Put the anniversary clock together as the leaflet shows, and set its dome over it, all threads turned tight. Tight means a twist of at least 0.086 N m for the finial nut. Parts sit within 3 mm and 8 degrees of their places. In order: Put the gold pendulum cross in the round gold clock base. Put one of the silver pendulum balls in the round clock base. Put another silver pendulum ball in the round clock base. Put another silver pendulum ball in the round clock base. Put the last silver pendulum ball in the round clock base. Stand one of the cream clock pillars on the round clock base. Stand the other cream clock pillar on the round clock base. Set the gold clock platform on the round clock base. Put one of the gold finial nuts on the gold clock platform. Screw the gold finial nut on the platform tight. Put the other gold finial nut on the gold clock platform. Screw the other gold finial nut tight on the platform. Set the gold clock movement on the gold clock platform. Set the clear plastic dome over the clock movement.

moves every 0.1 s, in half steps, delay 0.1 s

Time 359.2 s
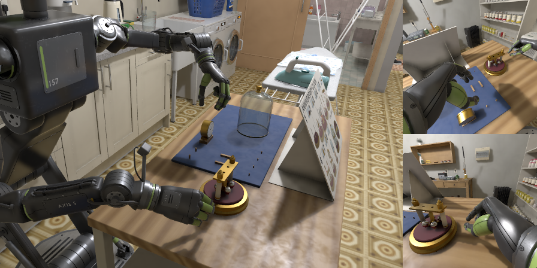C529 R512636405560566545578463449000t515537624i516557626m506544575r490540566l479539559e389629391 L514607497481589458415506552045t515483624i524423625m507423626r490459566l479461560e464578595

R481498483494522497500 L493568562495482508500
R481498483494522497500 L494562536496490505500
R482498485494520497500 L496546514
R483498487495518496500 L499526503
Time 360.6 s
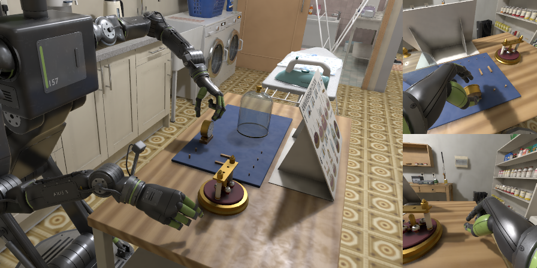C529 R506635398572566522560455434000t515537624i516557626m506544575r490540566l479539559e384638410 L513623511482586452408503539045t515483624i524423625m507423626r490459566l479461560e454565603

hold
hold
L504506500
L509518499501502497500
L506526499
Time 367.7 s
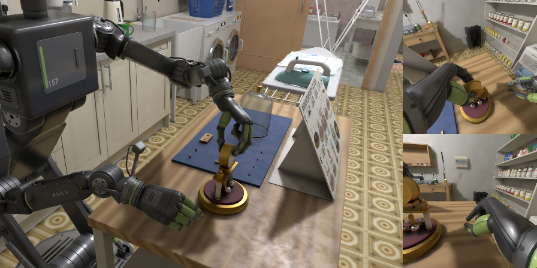C529 R506635398572566522560455434000t515537624i516557626m506544575r490540566l479539559e384638409 L526611432480587454411503545021t515472624i524436625m507436626r490458556l478459551e490594534

L498506501
L498506501
L498506501
L498504501
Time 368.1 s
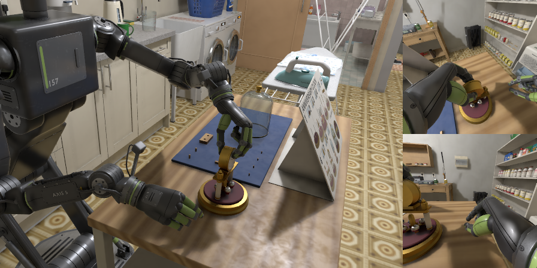C529 R506635398572566522560455434000t515537624i516557626m506544575r490540566l479539559e384638409 L526613432480586454411503545021t515472624i524436625m507436626r490458556l478459551e490595534

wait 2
Lt501487496i499506498m499507497
Lt500501500i500501500m500501500
L498498501t500502500i500498500m500498500
Lt500504500i500495500m500496500
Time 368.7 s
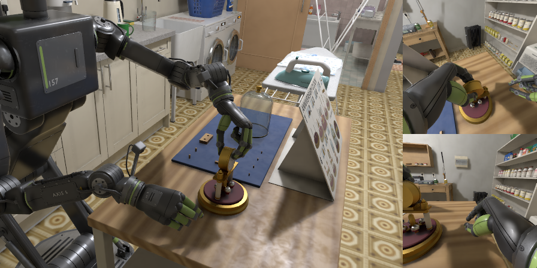C529 R506635398572566522560455434000t515537624i516557626m506544575r490540566l479539559e384638409 L526613432480586454411503545024t515474624i524435625m507436626r490458556l478459551e489596534

Lt500509500i500489500m500488500r500501502l500501501
Lm500489499r500502506l501503503
Lt500505500i500494500m499493499r500501505l501502505
hold
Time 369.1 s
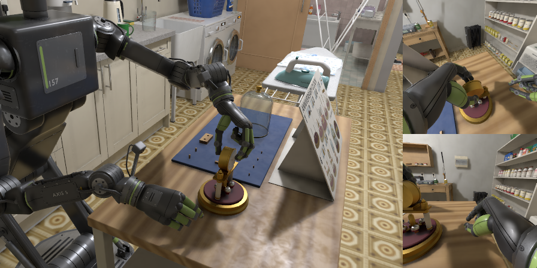C529 R506635398572566522560455434000t515537624i516557626m506544575r490540566l479539559e384638409 L526613432480587454411503545042t515482625i524425625m507425625r490460559l478461553e489596534

L498484501t500498500i500501500m499501500r500500502
L498464501r500500502l500499503
L500438512m500501500l500500504
L505418527502496499500r500500502
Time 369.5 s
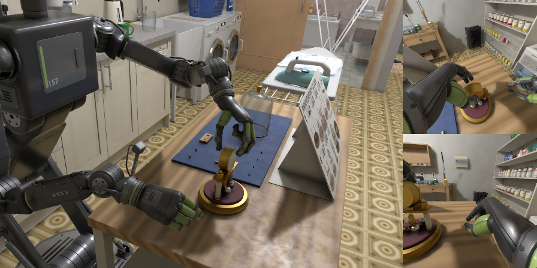C529 R506635398572566522560455434000t515537624i516557626m506544575r490540566l479539559e384638409 L526608432480586454411503545041t515481625i524425625m506425625r490460563l479461557e490594534

L514416552502492499500r500500502
L521428574502488499500r500500502
L526444591503486501500r500500502e503468561
L528456598503484501500
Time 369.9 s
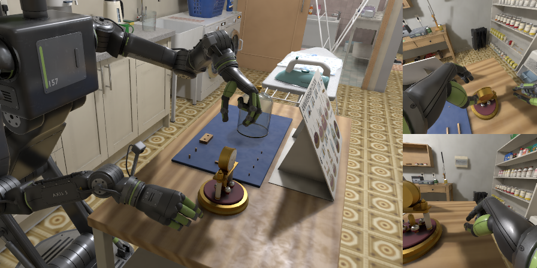C529 R506635398572566522560455434000t515537624i516557626m506544575r490540566l479539559e384638409 L530592445484587454408503538040t515481625i524425625m506425625r490460565l478461560e493587539

L529462599502484499500
L528468602502482499500
L528474602503482501500
L530478601503482501500
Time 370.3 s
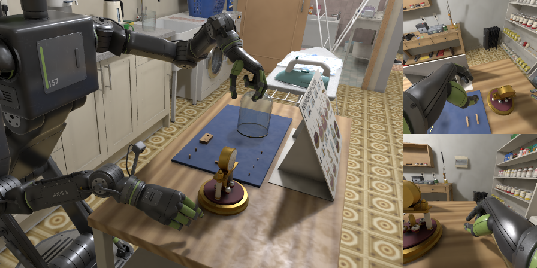C529 R506635398572566522560455434000t515537624i516557626m506544575r490540566l479539559e384638409 L537585467490588453403503525040t515481625i524425625m506425625r490460566l478461560e491582554

L530482601503480498500
L531482603503480498500
L529484604504480500500e474482557
L529488604504480500500e471480557
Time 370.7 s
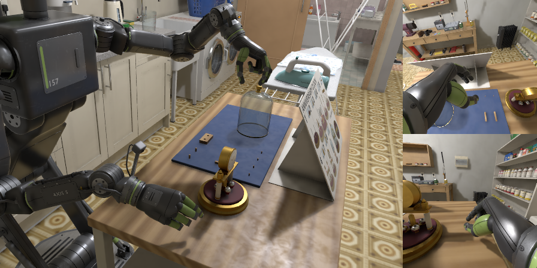C529 R506635398572566522560455434000t515537624i516557626m506544575r490540566l479539559e384638409 L545581490497589454401503511040t515481625i524425625m506425625r490460566l478461560e486579568

L530492601502482499500
L530496601502482499500
L530502601504484500500
L530510601504486500500
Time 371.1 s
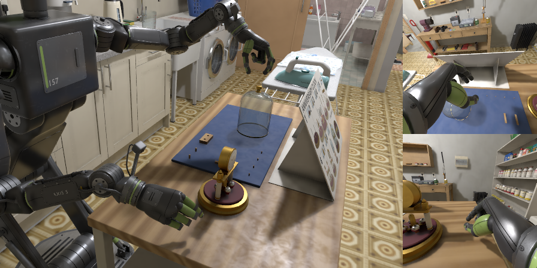C529 R506635399572566522560455434000t515537624i516557626m506544575r490540566l479539559e384638409 L552580512504590456400503497040t515481625i524425625m506425625r490460566l478461560e480576580

L528526595502488499500
L524544583502490499500
L515554561502494499500
L506550529
